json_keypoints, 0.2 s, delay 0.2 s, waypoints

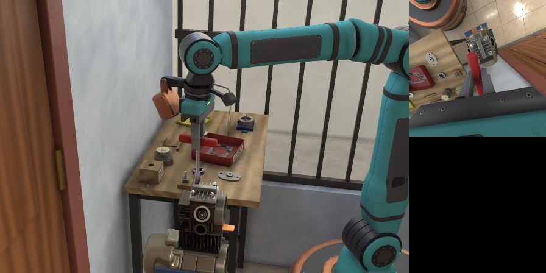R 602 124 224, 0 0 -100, 34 94 0, 18. Base. Camera 590 1138 712, 0 -91 -42, -100 -1 3
{"arm": {"points": [602.4, 124.1, 343.6, 596.2, 106.6, 223.5, 608.8, 141.9, 223.6]}, "base": [0.0, 0.0, 0.000]}

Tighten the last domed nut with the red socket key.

{"arm": {"points": [602.7, 125.3, 343.4, 609.1, 117.4, 223.4, 596.1, 132.7, 223.4]}, "base": [0.4, -0.8, 0.001]}
